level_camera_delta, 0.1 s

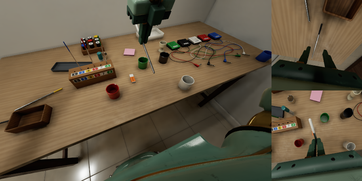R 27 160 335, -11 96 24, 92 1 40, 6. L -587 314 93, -23 97 -9, 35 -1 -94, 42. Base. Camera 1188, 0 82 57, 100 0 0

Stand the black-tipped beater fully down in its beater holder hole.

R500500500500500500495 L496506499499502501500 B500500500
